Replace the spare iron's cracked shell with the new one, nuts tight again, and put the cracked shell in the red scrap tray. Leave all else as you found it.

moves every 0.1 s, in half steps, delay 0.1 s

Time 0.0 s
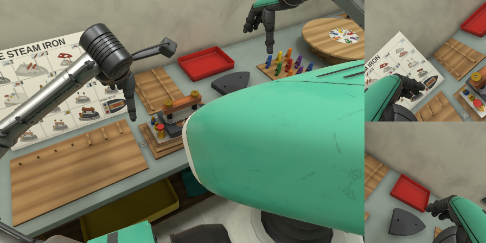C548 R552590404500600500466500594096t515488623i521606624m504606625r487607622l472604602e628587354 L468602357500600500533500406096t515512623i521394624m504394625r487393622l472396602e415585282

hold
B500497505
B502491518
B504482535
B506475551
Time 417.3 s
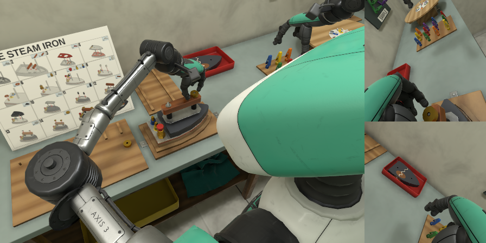C548 R582605413500600500453500588096t515488623i524606624m506606625r490540566l479539559e661589350 L509629393503600504430505429020t515477624i515428625m506457574r490461564l479461559e452594301

L500500500500476500500r500499501l500500501
L501498498500452500500r500499501
L503498499500430500500r500500501
L504498499502416501500r500500501e502448494
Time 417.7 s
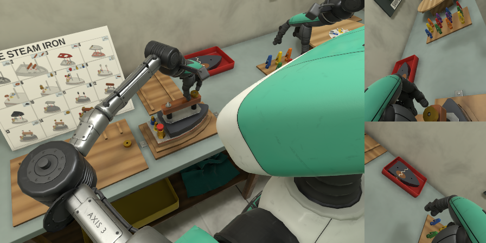C548 R582605413500600500453500588096t515488623i524606624m506606625r490540566l479539559e660589350 L509629393502600504455504411020t515477624i515428625m506457574r490460565l479461560e450590299

L504498499503420499500
L504498499503434499500
L502500501500458500500t501494500i500507500
Lt500489500i500511500
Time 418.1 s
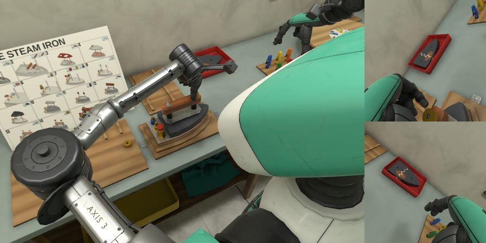C548 R582606413500600500453500588096t515488623i524606624m506606625r490540566l479539559e661589350 L509629393500600506499506400018t515476624i515430625m506457574r490460566l479461560e453583301

Li500511500
Lt501495499i501505498l500500499
Lt502480493i503518492m500500498r500499498l500500498
Lt504465483i506533482m500500497r500500497l501500497
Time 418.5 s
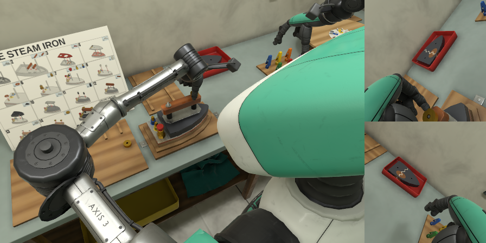C548 R582605413500600500453500588096t515488623i524606624m506606625r490540566l479539559e661589350 L509629393500600505501505400010t515471624i516437625m506457574r490460566l478461559e453583301

Lt505460479i507537479
Lt506458479i508537479m500500497r500500497l501499497
Li507538479m500500497r500500497
Lm500500497l500500498
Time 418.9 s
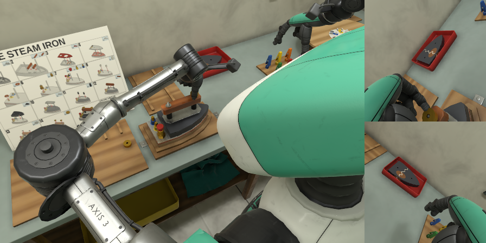C548 R582605413500600500453500588096t515488623i524606624m506606625r490540566l479539559e661589350 L509629393500600505501505400008t515470624i516438624m506456569r491460561l479460555e453583301

Lm500500497r500500497l500500498
hold
Lm500500497r500500497l500499498
L499498502500510500500
L497498501500524500500m500500497r499499498l500499498e491502490
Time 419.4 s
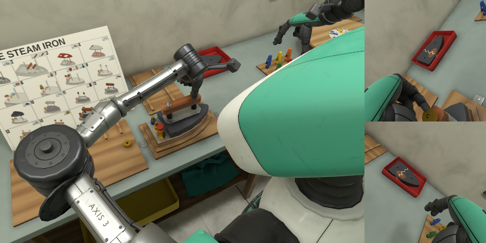C548 R582605413500600500453500588096t515488623i524606624m506606625r490540566l479539559e661589350 L509629393500600505496505400008t515470624i516438624m506456565r491460558l479459552e453583301

L497498501500532500500
L497500501502534501500
L499500502503536499500t503460479m500499499r500498499l500499499
L499500502501534498500
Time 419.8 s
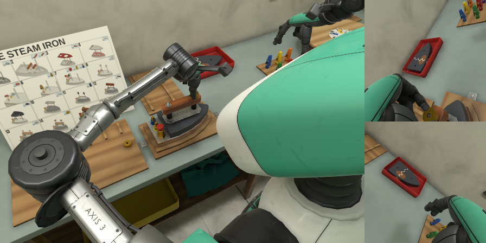C548 R582605413500600500453499588096t515488623i524606624m506606625r490540566l479539559e660590350 L509629393501600505475505403007t519469624i515437624m506456564r490459557l478459551e451585299

L501500503500524500500
L501500503500514500500
hold
L501500503500504500500
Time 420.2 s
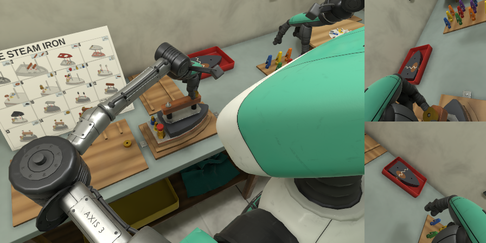C548 R582605413500600500453500588096t515488623i524606624m506606625r490540566l479539559e660590350 L509629393502600505464505407008t519469624i515437624m506455563r490458556l478458551e450587299

L502500501500504500500t499461480i508539478
hold
L501500503501504498500
hold
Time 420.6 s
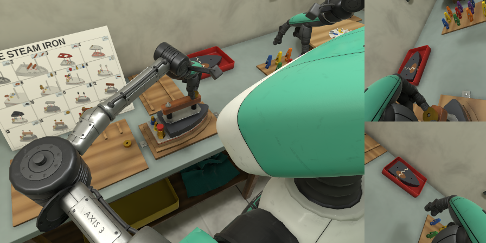C548 R582605413500600500453500588096t515488623i524606624m506606625r490540566l479539559e660590350 L509629393502600505462505408008t519469624i515437624m506455563r490458556l478458551e450588299

L502500501500504500500
hold
L501500503500504500500
hold
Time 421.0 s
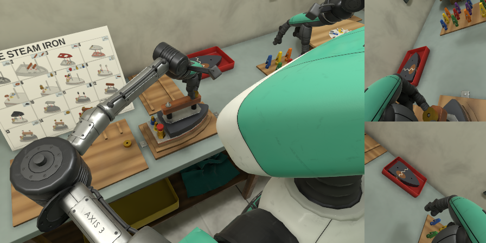C548 R582605413500600500453500588096t515488623i524606624m506606625r490540566l479539559e660590350 L509629393502600505460505408008t518469624i515437624m506455563r490458556l478458551e450588299

L501500503500504500500
hold
L502500501500504500500t499461479i508539477
hold
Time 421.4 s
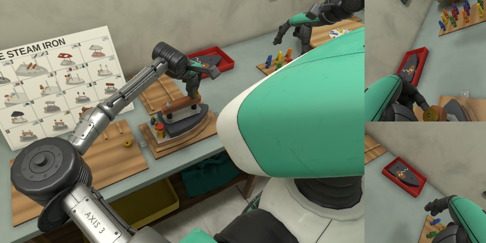C548 R582605413500600500453500588096t515488623i524606624m506606625r490540566l479539559e660590350 L509629393502600504458505409008t517469624i515437624m506455563r490458556l478458551e450588299

L499500502500504500500
hold
L499500502500504500500
hold
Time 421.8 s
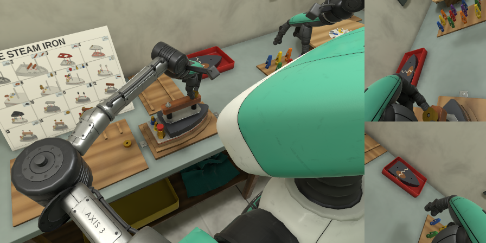C548 R582605413500600500453500588096t515488623i524606624m506606625r490540566l479539559e661590350 L509629393502600504456505410008t517469623i516437624m506455563r490458556l478458551e450589299

L499500502501504498500
Lt499461480i508540477
L499500502500504500500
hold
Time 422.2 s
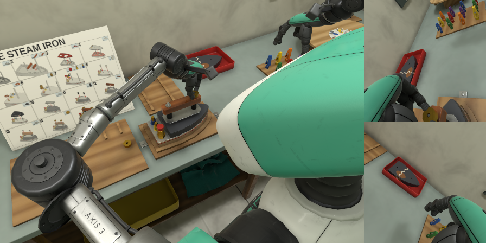C548 R582605413500600500453500588096t515488623i524606624m506606625r490540566l479539559e661590350 L509629393503600504455505411008t516469623i516437624m506455563r490458556l478458551e450589299

hold
L499500502502502501500
L499500502502504501500
hold
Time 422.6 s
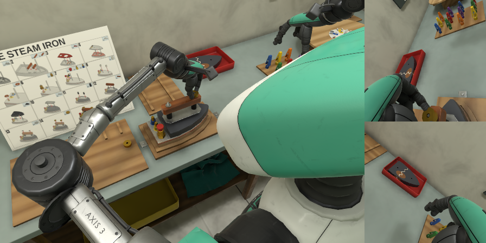C548 R582605413500600500453500588096t515488623i524606624m506606625r490540566l479539559e660590350 L509629393502600505453505412008t515469623i516437625m506455563r490458556l478458551e450589299

L499500502500504500500
hold
hold
L497500501500502500500
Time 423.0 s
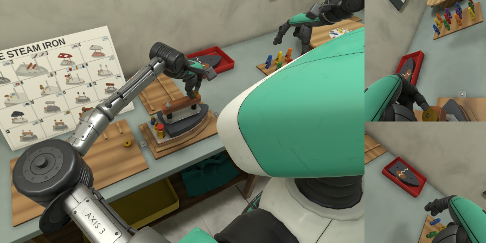C548 R582605413500600500453500588096t515488623i524606624m506606625r490540566l479539559e660590350 L509629393502600505452505412008t515469623i516437625m506455563r490458556l478458551e450590299

L497500501500504500500
hold
L499500502500504500500
hold
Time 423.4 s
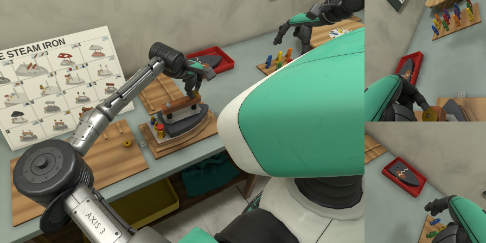C548 R582605413500600500453500588096t515488623i524606624m506606625r490540566l479539559e660590350 L509629393502600505450505413008t515469623i516437625m506455563r490458556l478458551e450590299

hold
L497500503500502500500
L497500503500504500500
hold
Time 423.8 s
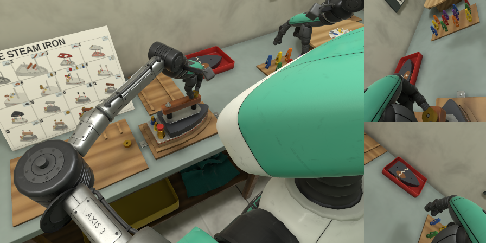C548 R582605413500600500453499588096t515488623i524606624m506606625r490540566l479539559e660590350 L509629393502600504449505414008t514469623i516437625m506455563r490458556l478458551e450590299

L497500501500502500500
L497500501500502500500
L499500502500504500500
hold
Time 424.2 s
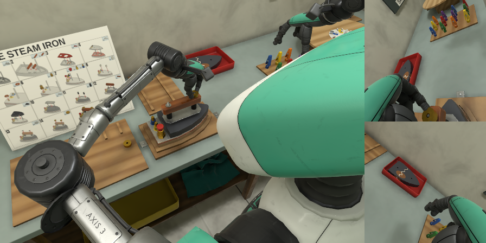C548 R582605413500600500453500588096t515488623i524606624m506606625r490540566l479539559e660590350 L509629393503600504448505415008t514469623i516437625m506455563r490458556l478458551e450591299

L497500501500504500500
hold
L497500501500502500500
L497500501500502500500
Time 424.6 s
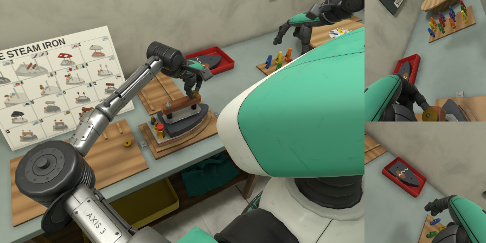C548 R582605413500600500453500588096t515488623i524606624m506606625r490540566l479539559e660590350 L509629393503600504446505416008t514469623i516437625m506455563r490458556l478458551e450591299

L497500501500504500500
hold
L499500502500504500500
hold
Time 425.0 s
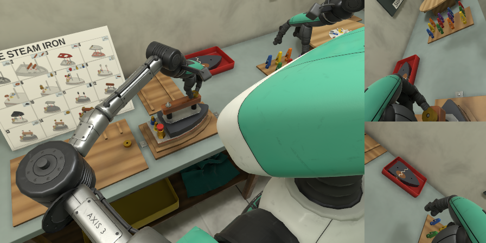C548 R582605413500600500453500588096t515488623i524606624m506606625r490540566l479539559e660590350 L509629393503600504444505417008t514469623i516437625m506455563r490458556l478458551e451591300

hold
L497500501500502500500
L497500501500504500500
Le502494501
L497500501500504500500
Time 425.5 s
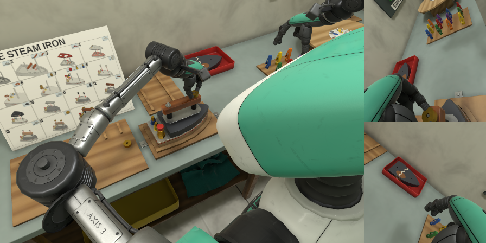C548 R582605413500600500453500588096t515488623i524606624m506606625r490540566l479539559e661589350 L509629393503600504443505418008t514469623i516437625m506455563r490458556l478458551e451591300

hold
hold
L499500502500502500500
L499500502500504500500
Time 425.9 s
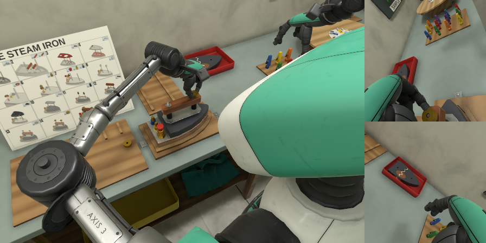C548 R582605413500600500453500588096t515488623i524606624m506606625r490540566l479539559e661589350 L509629393503600504442505419008t514469623i516437625m506455563r490458556l478458551e451591300

Lt503461480
L497500501500504500500
hold
hold
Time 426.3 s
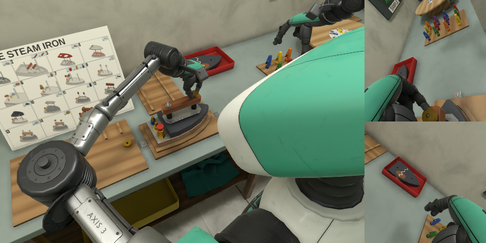C548 R582605413500600500453500588096t515488623i524606624m506606625r490540566l479539559e661589350 L509629393503600504440505420008t515469623i516437625m506455563r490457556l478458551e451591300

L499500502500502500500
hold
hold
hold
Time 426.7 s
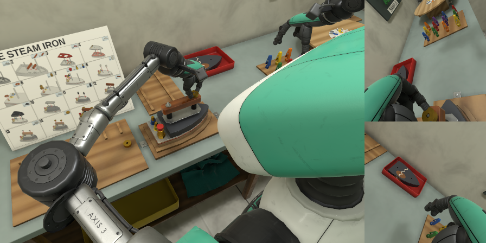C548 R582605413500600500453500588096t515488623i524606624m506606625r490540566l479539559e661589350 L509629393504600504439505421008t515469623i516437625m506455563r490457556l478458551e451592300

L497500501500502500500
L497500501500504500500
hold
L499500502500504500500
hold
